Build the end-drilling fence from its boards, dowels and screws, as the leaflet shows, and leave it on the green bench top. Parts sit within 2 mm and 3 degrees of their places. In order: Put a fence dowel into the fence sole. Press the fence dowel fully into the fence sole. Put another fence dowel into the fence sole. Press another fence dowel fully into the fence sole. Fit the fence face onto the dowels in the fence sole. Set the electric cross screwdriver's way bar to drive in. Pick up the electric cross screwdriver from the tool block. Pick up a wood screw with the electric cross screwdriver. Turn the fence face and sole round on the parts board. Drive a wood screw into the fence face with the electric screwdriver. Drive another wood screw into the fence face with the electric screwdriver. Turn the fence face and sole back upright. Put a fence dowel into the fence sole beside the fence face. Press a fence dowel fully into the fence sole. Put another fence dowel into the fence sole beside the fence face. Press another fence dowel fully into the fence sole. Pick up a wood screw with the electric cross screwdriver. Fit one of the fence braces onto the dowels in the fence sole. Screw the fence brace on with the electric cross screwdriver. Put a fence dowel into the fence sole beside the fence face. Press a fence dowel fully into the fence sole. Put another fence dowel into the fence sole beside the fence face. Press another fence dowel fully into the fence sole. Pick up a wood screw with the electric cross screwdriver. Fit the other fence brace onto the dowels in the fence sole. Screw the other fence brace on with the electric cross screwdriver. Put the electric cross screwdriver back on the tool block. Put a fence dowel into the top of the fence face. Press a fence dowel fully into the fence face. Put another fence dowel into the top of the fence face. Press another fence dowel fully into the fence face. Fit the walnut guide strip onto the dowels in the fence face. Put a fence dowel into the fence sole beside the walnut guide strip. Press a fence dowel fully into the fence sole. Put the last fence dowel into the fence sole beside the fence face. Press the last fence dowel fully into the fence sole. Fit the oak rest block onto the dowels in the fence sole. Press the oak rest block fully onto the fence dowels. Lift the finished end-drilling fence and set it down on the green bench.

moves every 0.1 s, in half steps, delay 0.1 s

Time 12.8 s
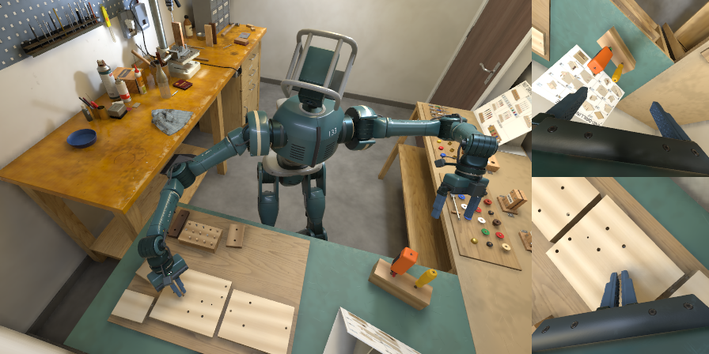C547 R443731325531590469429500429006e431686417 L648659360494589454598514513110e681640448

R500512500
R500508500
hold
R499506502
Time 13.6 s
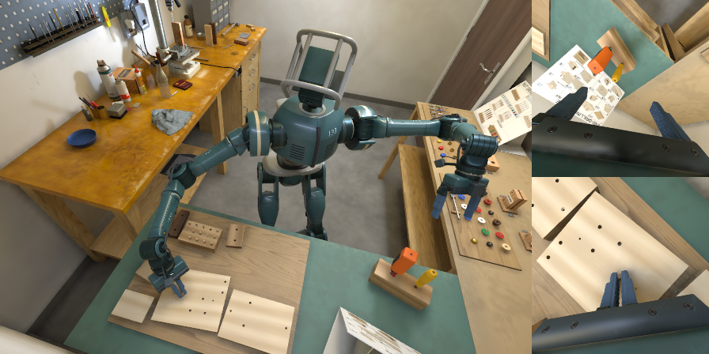C547 R443734325531590469429500429006e431687417 L648659360494589454598514513110e681640448

hold
hold
R500500500
hold
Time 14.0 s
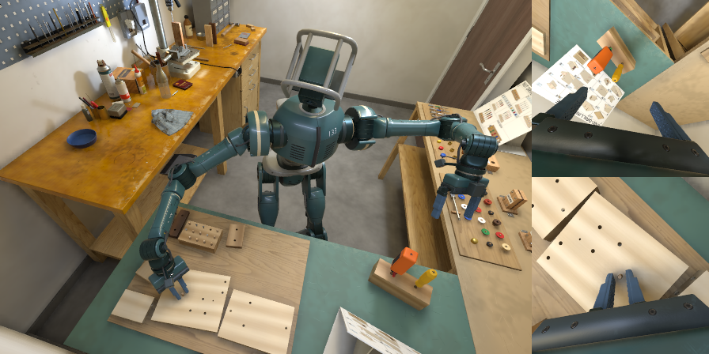C547 R443734325531590469429500429020e431687417 L648659360494589454598514513110e681640448

R500498500
R500496500503500503500
R501488498511500511500
R501480496518500520500
R498478493524500526500
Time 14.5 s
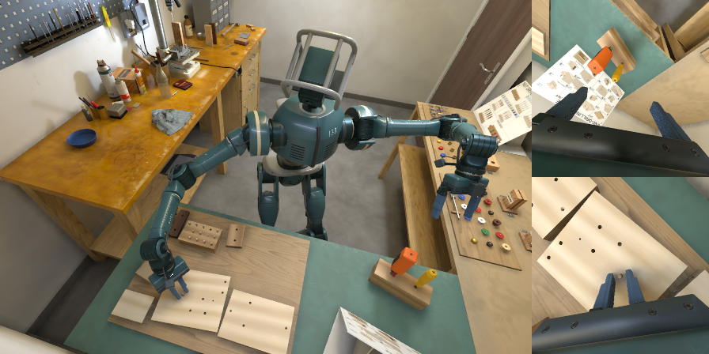C547 R443733325528592473429500429020e432686415 L648659360494589454598514513110e681640448

R493482491529500530500
R490492488528500528500
R490504488523500524500
R492516493513500516500
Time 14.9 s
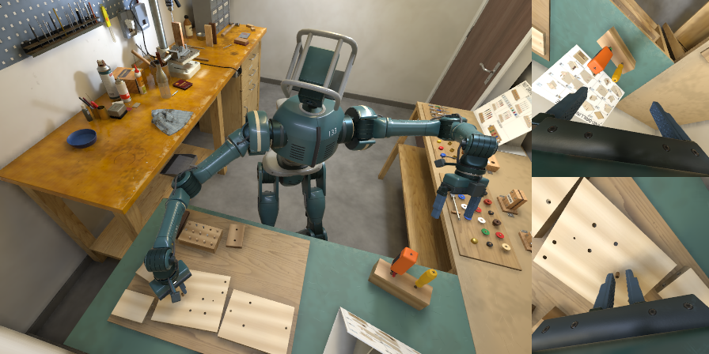C547 R442730323509599492429500429020e440684402 L648659360494589454598514513110e681640448

R495524496505500508500
R498528499
R500532500
R500534500
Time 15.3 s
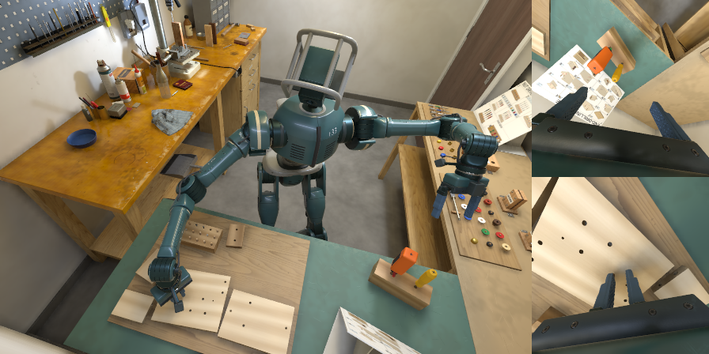C547 R441732322502600498429499429020e444683398 L649659361494589454598514513110e681640448

R499530502
hold
hold
R502528501
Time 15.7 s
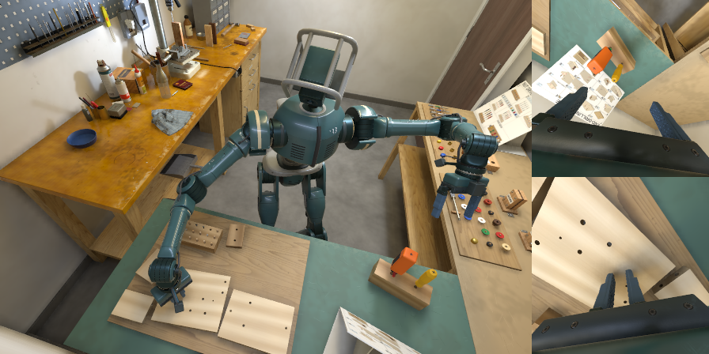C547 R441733322502600498429500429020e444684398 L649659361494589454598514513110e681640448

hold
hold
hold
hold
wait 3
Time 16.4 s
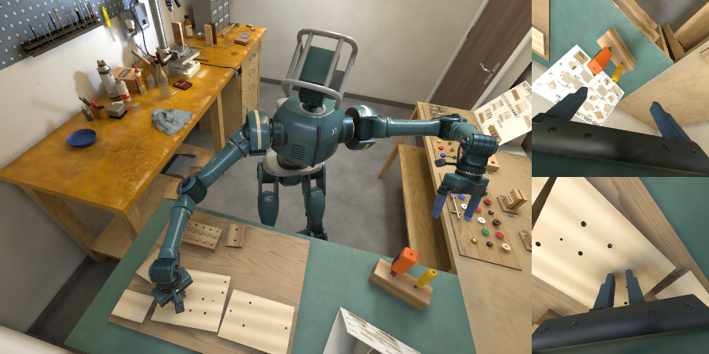C547 R441733321502600498429500429020e444684397 L649659361494589454598514513110e681640448

hold
hold
hold
hold
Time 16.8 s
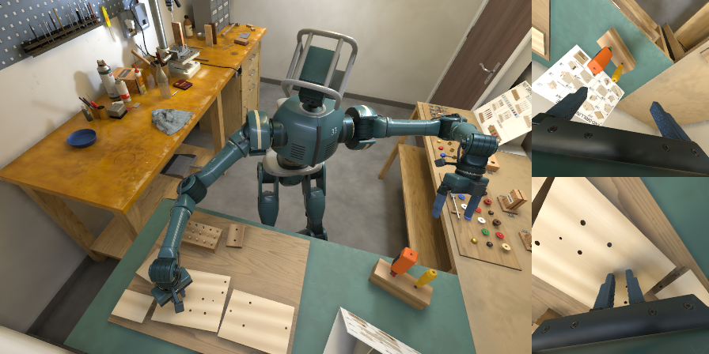C547 R441733322502600498429500429020e444684397 L649659361494589454598514513110e681640448

hold
hold
R497516501
R497500501
R500474500499502497500
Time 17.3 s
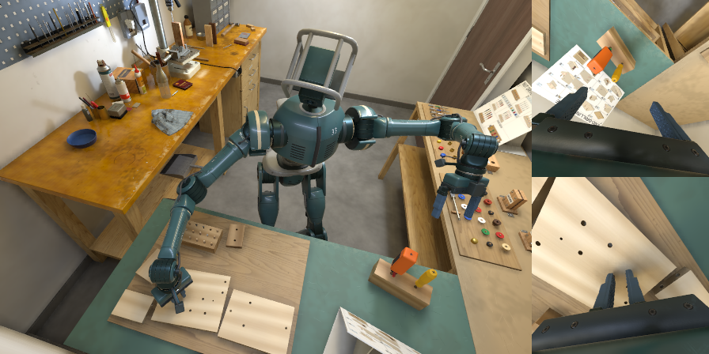C547 R441733322502600498429500429020e444684397 L649659361494589454598514513110e681640448

R508448497492504493500
R522436493484512481500
R534444489479520471500
R539456487476526461500
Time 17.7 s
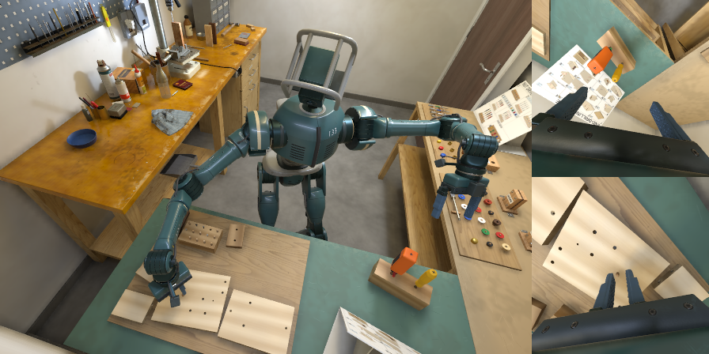C547 R444723321511599490425502434020e441682399 L648659360494589454598514513110e681640448

R544464487474528456500e478522536
R544466487477530453500e481524538
R540466490482530452500
R535466492484530451500
